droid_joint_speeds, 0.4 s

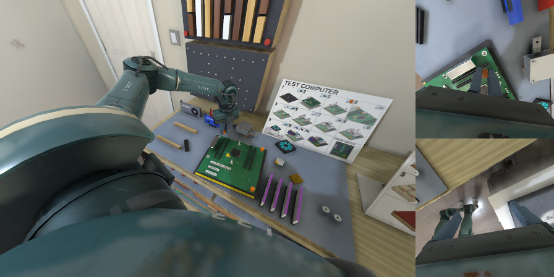R joints 109 83 -104 118 -85 94 -145, 362 -381 216, 0 0 -100, 0 -100 0, 110. L joints 94 58 -111 85 -86 72 -86, 496 371 97, 0 0 -100, 93 -38 0, 14. Torso joints 433. Base. Head 46 44. Camera 86 59 544, 50 51 -70, 72 -69 0

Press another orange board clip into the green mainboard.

[0.00, 0.00, 0.00, 0.00, 0.00, 0.00, 0.00, 0.00, -0.15, 0.00, 0.00, -0.20, 0.00, -0.13, -0.22, 1.00, 0.000, 0.000, 0.000, 0.000, 0.00, 0.00]
